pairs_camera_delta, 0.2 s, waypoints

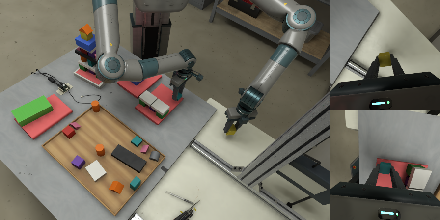R 65 -78 1224, -11 56 82, -62 61 -50, 38. L 322 95 1132, -10 56 82, 98 -8 18, 38. Base. Camera 1015, 11 -56 -82

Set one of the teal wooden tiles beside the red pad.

R: position x=-2 y=+6 z=+11 grip=-38 | L: position x=+0 y=+0 z=+0 grip=-38 | base forward=+0 left=+0 turn_left=+0.0
